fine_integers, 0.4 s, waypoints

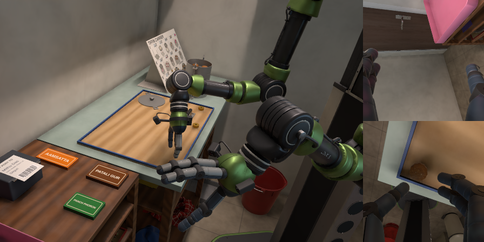R 466 -138 76, -1 0 -100, -3 -100 0, 42, tips 0 -30 146, 12 29 146, -12 29 147. L 566 318 293, 92 19 -34, -33 -6 -94, 126, tips 0 75 145, 12 -74 147, -12 -74 147. Base. Camera 672 670 663, -22 -84 -49, -97 19 12
46642,-13835,7618,-31411,439,124,4194,0,-3013,14552,1152,2892,14630,-1152,2891,14655,56571,31789,29348,-15657,12853,-9025,12610,0,7519,14543,1151,-7407,14654,-1152,-7407,14654,0,0,0

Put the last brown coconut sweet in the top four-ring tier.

46992,-13025,2451,-31438,58,-38,4183,0,-2973,14546,1152,2901,14623,-1151,2870,14650,56551,31784,29361,-15648,12855,-9030,12610,0,7519,14542,1152,-7410,14652,-1151,-7410,14652,-13,-6,3
